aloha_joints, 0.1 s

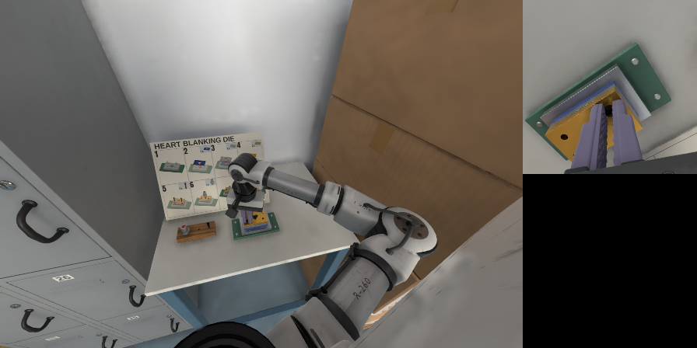R joints 88 92 -84 124 -85 93 -107, 602 -172 70, 1 0 -100, 59 81 1, 8. Torso joints 620. Base. Camera 246 -40 573, 69 -36 -63, -47 -89 0
[1.529, 1.611, -1.471, 2.163, -1.489, 1.623, -1.871, 0.07, 0.620, 0.000, 0.000, 0.000]

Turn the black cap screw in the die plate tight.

[1.533, 1.629, -1.481, 2.162, -1.481, 1.600, -1.385, 0.00, 0.620, 0.000, 0.000, 0.000]
